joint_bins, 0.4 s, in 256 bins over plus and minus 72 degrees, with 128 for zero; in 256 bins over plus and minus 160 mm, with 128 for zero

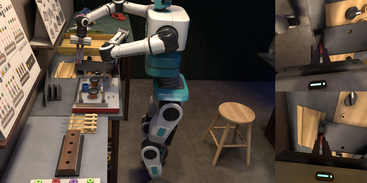R joints 93 31 -105 80 99 -65 -55, 560 -132 60, 9 20 -98, -98 -18 -13, 10. L joints 71 -7 -92 98 58 -81 25, 324 -176 30, 17 -25 -95, 98 17 13, 10. Torso joints 395. Base. Camera 219 1464 806, -3 -86 -51, -100 0 7

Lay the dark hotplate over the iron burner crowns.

133 131 130 133 129 124 134 0 132 129 133 133 133 124 126 0 128 128 128 128
